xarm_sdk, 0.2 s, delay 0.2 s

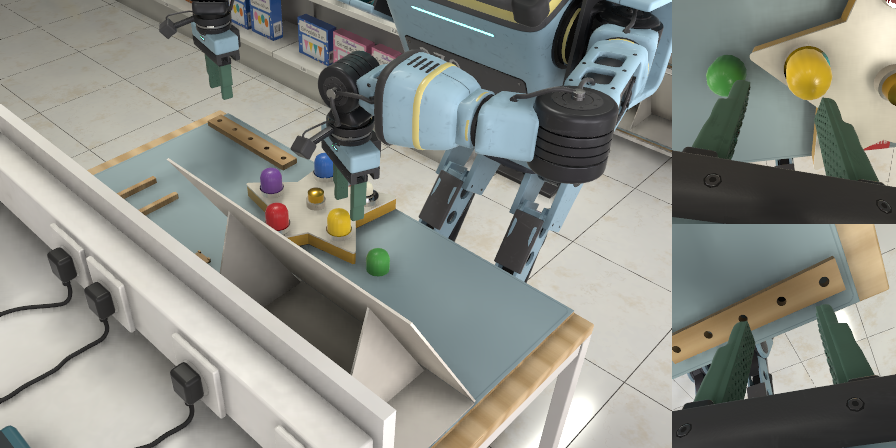R 369 -386 119, 1 1 -100, -23 -97 -1, 47. L 455 49 113, 1 -1 -100, -36 -93 0, 50. Base. Camera 1117 694 809, -55 -56 -62, -71 71 -1
right.set_servo_cartesian([369.3, -385.8, 119.4, -179.5, -0.2, -13.3])
right.set_gripper_position(363)
left.set_servo_cartesian([455.3, 48.5, 113.1, 180.0, -0.7, -21.2])
left.set_gripper_position(383)
base.move(0.0, 0.0, 0.0)

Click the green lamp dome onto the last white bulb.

right.set_servo_cartesian([369.6, -384.8, 119.3, -179.6, -0.2, -13.2])
left.set_servo_cartesian([452.0, 111.2, 77.9, 180.2, -0.5, -31.8])
